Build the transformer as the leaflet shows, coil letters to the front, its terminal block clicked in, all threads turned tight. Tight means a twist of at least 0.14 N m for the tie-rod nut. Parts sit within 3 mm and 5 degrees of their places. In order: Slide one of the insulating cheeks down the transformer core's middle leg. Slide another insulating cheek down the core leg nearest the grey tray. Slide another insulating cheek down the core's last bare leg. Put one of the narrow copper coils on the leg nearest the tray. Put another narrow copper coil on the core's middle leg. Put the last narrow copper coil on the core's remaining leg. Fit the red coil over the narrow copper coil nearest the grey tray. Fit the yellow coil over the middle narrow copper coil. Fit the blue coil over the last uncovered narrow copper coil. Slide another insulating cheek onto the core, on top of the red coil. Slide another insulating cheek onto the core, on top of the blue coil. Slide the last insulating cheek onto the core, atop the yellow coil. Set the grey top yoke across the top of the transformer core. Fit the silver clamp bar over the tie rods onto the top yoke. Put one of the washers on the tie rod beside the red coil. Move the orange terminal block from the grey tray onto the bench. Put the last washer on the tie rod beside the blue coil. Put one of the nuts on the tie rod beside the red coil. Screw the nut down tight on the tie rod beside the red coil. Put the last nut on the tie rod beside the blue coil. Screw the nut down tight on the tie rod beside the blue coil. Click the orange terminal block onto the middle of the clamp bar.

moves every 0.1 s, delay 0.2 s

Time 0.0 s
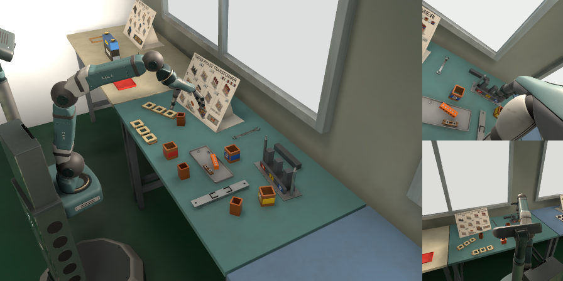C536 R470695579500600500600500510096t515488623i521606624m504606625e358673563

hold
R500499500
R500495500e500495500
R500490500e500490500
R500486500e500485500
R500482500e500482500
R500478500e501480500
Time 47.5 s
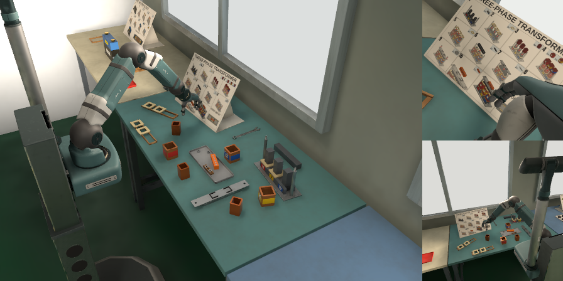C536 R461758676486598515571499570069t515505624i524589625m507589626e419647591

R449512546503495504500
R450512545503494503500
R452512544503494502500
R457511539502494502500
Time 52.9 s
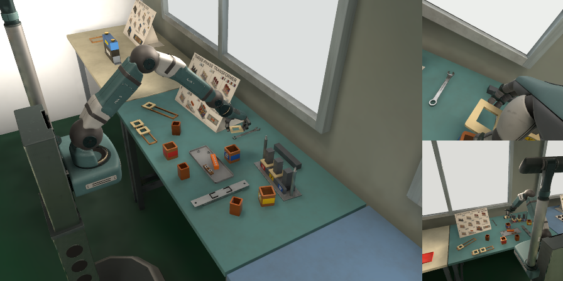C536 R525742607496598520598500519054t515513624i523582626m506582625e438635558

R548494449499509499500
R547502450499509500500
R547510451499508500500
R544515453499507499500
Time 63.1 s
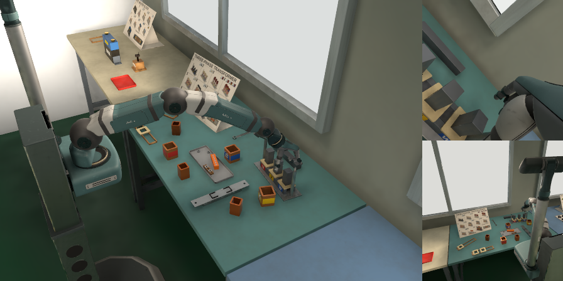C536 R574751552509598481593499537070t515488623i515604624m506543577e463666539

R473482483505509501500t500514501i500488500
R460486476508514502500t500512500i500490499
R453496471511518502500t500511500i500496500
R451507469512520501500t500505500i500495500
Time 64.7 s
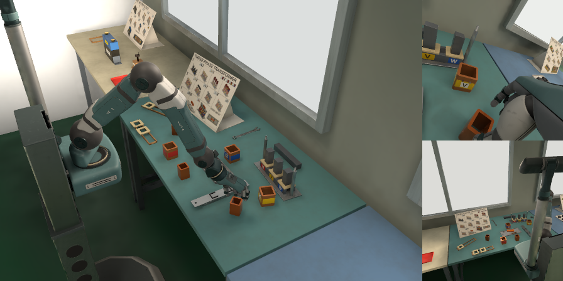C536 R519763519506598517594500465036t515511625i515582625m506543574e444635522

hold
R500510501501501500500
R500520502
R501522501
R501517500
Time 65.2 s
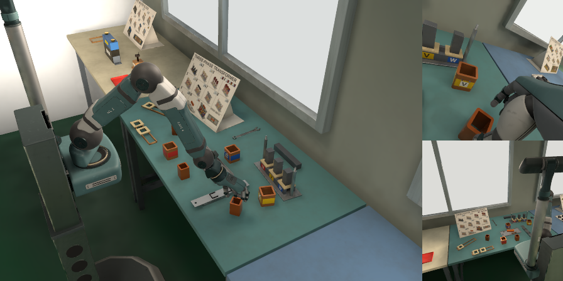C536 R519764519507598517593500464036t515511625i515582625m506543574e445636522

R499509500
R499503500
hold
Rt500505500i500494500
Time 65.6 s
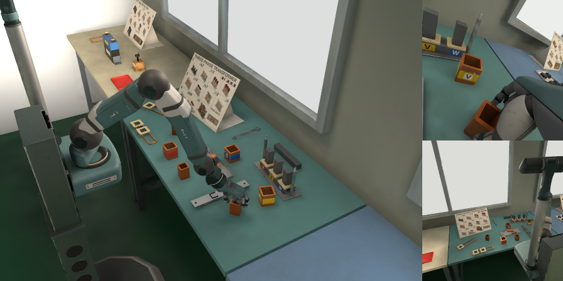C536 R519771519507598518593500464036t515511625i515582625m506543574e449641522

Rt500511500i500488500
Rt500511500i500488500
Rt500501500i500498500
Rt500501499i500498499m500500498
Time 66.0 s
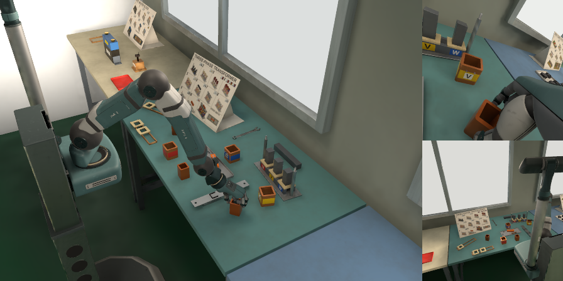C536 R519771519507598518593500464026t515518625i515575626m506543574e449641521

Rm500500497
Rt500505499i500495499m500500497
Rm500500497
Rm500500497
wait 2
R501499501495492502500
R501499502489484503500
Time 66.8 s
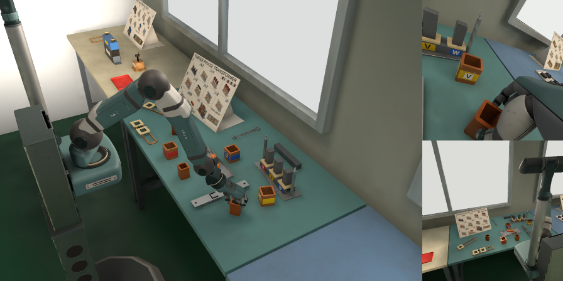C536 R519772519507598518593500464024t515519624i515574625m506544569e449641522

R501499503487481503500
R501499503487481502500
R500500502487482501500
R500500502489484501500
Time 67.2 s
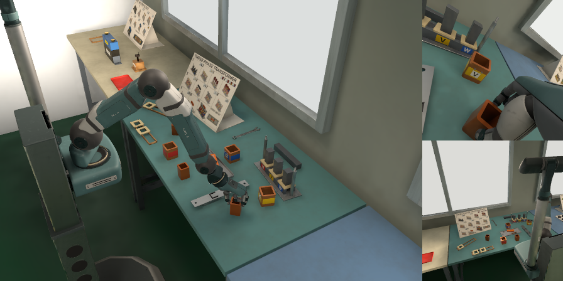C536 R519771519500600503599500485024t515519624i515574625m506543569e449641523

R500500502493490501500
hold
hold
Rt499505500i501494500
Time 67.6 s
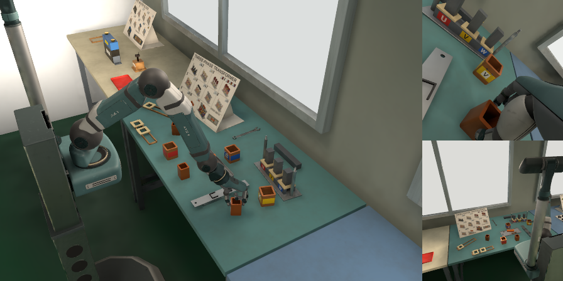C536 R519771519500599490600500504024t516519624i515574625m506543569e449641524

Rt500512498i502488498m500500499
Rt501519496i503481496m500501498
Rt501520496i503480495m500500497
Ri502480495m500500497
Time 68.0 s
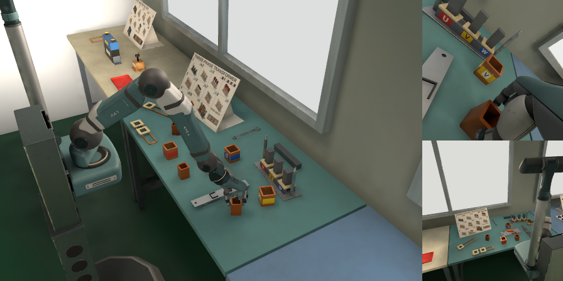C536 R519771520500599490600500505024t515519624i515573625m506543568e449641524

Rm500500497
R501498502
R505487508500499500500m500501498
R511474517500497500500
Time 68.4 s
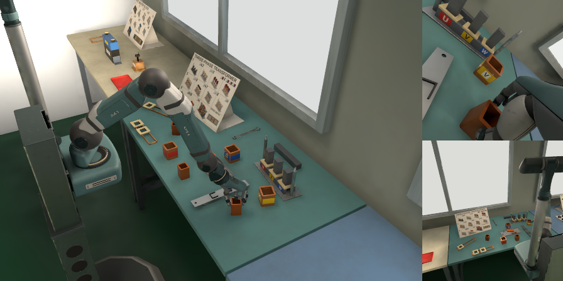C536 R519771520500599490600500505023t515520624i515572625m506544565e449641524

R518467530500494500500
R525466541500492500500
R530468548501492500500
R531471550501492500500
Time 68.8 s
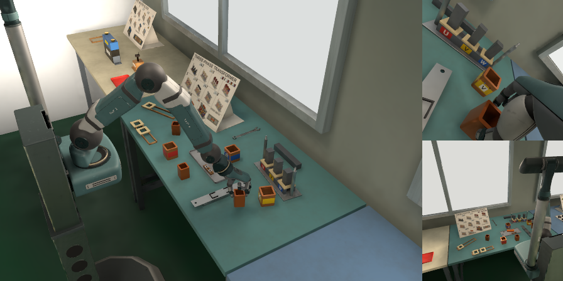C536 R524763527500600490600500510023t515520624i515572625m506545563e446637527

R530474550501492500500
R531475552501492500500
R531476553501493500500
R531477552501493499500
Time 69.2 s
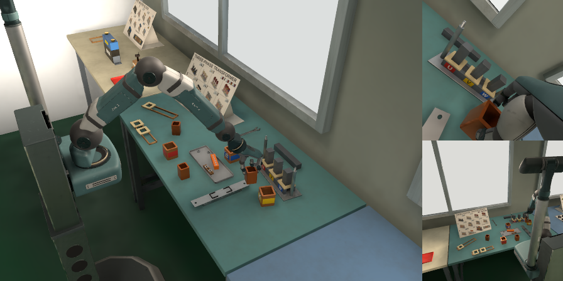C536 R538749550501600491597501523023t515520624i515572625m506545563e446638538

R529481549501494499500
R527484546501495500500
R524490540501496500500
R520496534501496499500
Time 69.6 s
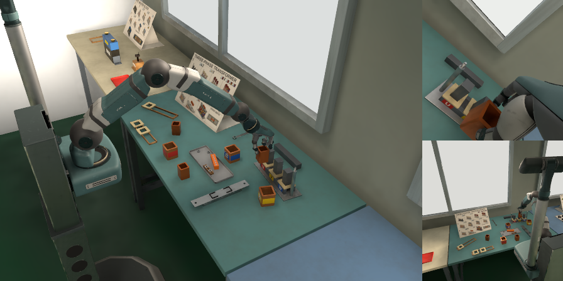C536 R550741569502600492595501532023t515520624i515572625m506545563e449643544

R514503525
R509507517500498499500
R505505509t502520495
hold
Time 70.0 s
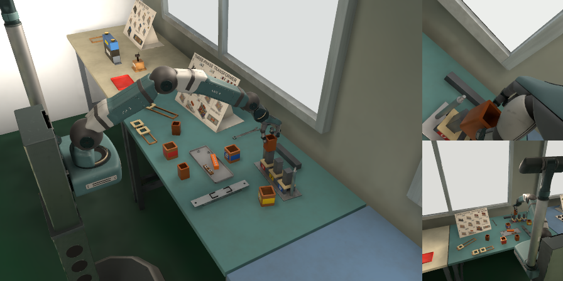C536 R559740584502600493593501537023t515520624i515572625m506545563e454652550

hold
hold
hold
R500499500500500500500
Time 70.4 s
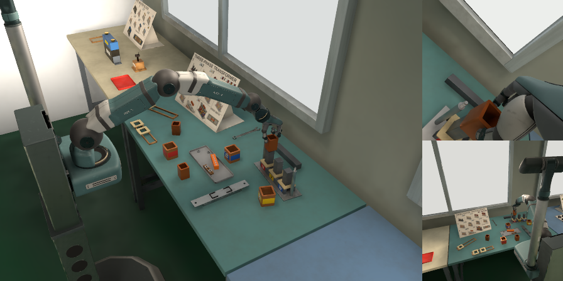C536 R560741586502600493592500538023t515520624i515572625m506545563e455655551

R499500501
R499502501
R499504501500499500500
R499504501
R499504500
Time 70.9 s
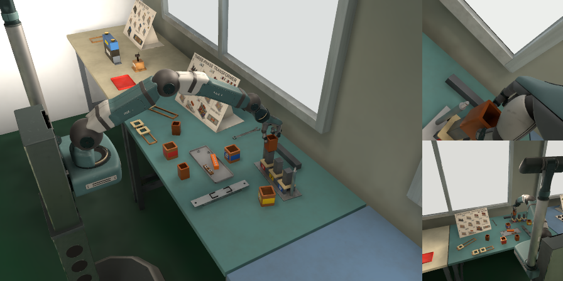C536 R560742586502600493592500538023t515520624i515572625m506545563e455655552

R499504500
R500504500
R500504500
R500504500
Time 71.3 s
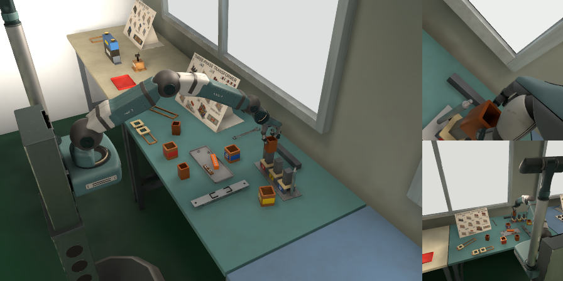C536 R560744587503600493592500539023t515520624i515572625m506545563e456657552

R499503500
R499501500
hold
R500499499
